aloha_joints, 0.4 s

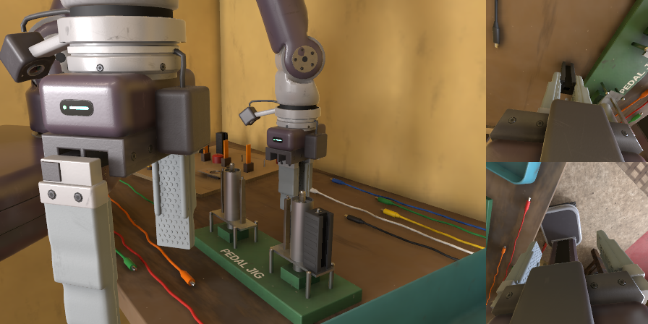R joints -16 -8 35 113 0 40 16, 332 -113 170, 0 0 -100, 0 -100 0, 94. L joints 22 24 20 116 0 21 -48, 361 313 67, -1 0 -100, -44 -90 0, 23. Torso joints 713. Base. Camera 470 -338 304, -28 93 -25, 96 29 -1
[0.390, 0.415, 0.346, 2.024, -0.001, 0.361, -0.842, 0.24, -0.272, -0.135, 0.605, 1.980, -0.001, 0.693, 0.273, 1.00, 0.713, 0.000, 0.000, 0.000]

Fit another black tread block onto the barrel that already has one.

[0.355, 0.273, 0.272, 2.066, 0.005, 0.528, -0.568, 0.00, -0.272, -0.134, 0.605, 1.979, -0.001, 0.693, 0.272, 1.00, 0.713, 0.000, 0.000, 0.000]
